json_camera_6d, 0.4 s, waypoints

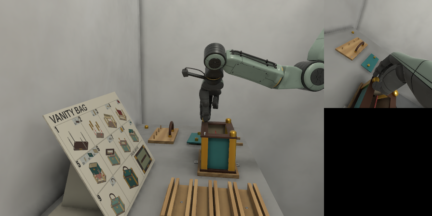R 172 34 989, -3 98 17, 19 -17 97, 12, tips 18 38 149, 31 70 150, 8 70 150, -14 51 67. Base. Camera 373, -1 -98 -18
{"arm": {"position": [0.172, 0.034, 0.989], "rotation": [-0.981, -0.062, 0.181, 0.189, -0.165, 0.968], "gripper": 0.012, "thumb": [0.018, 0.038, 0.149], "index": [0.031, 0.070, 0.150], "middle": [0.008, 0.070, 0.150], "ring": [-0.014, 0.051, 0.067]}, "base": [0.000, 0.000, 0.000]}

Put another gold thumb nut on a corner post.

{"arm": {"position": [0.172, 0.035, 0.990], "rotation": [-0.992, -0.029, 0.125, 0.128, -0.176, 0.976], "gripper": 0.015, "thumb": [0.017, 0.037, 0.148], "index": [0.031, 0.071, 0.150], "middle": [0.008, 0.072, 0.149], "ring": [-0.014, 0.051, 0.067]}, "base": [0.000, 0.000, 0.000]}
